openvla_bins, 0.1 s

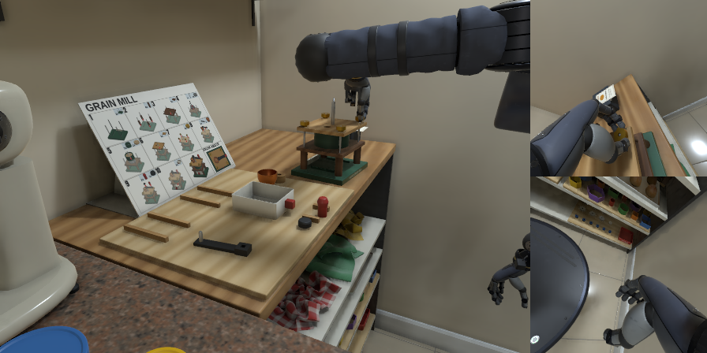R 791 405 1224, 25 97 6, -60 11 79, 60, tips 15 9 125, 21 84 126, 4 85 125, -12 85 122, -28 87 109. L 292 -184 1159, 0 94 34, -35 32 -88, 18, tips 18 -32 124, 23 -63 124, 6 -65 125, -10 -41 59, -21 -40 54. Camera 1308, -1 -94 -35

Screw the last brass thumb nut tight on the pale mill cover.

128 128 128 128 128 128 160 128 128 128 128 128 128 128 128 128 128 128 128 128 128 128 128 128 128 128 157 139 7 128 128 128 128 128 128 128 128 128 128 127 127 128 128 128
